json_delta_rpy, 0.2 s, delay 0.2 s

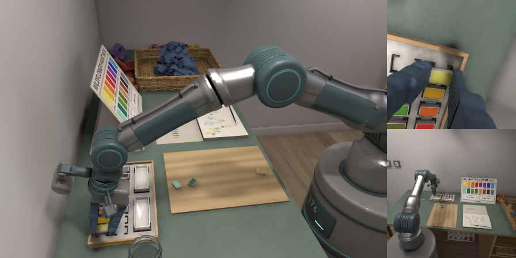R 816 25 41, 24 0 -97, 97 -2 24, 28. Base. Camera 680 553 671, -16 -82 -55, -98 17 4

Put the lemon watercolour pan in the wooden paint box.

{"arm": {"position": {"x": 0.2, "y": 0.1, "z": -4.3}, "grip": 0.27}}
